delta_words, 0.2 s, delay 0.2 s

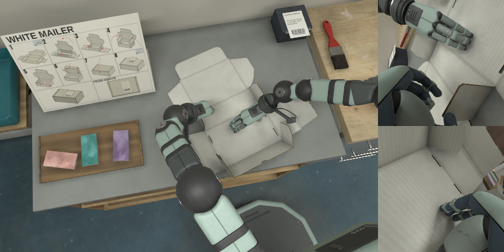R 203 995 327, -5 100 0, -91 -5 -42, 81, tips 14 -15 102, 17 85 105, 4 89 104, -11 90 102. L 32 931 341, -12 97 23, -91 -1 -42, 16, tips 14 -19 91, 14 -59 91, 5 -37 62, -8 -34 55. Base. Camera 1006, -1 95 31, 100 1 0

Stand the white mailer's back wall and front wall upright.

R right 4 down 16 near 1 tipright 2 close 6t499505502i500502499m500499501r500500500 L left 2 down 25 away 11 tipaway 0 close 8t500494500i501507501m500500500r500501500 B500500500
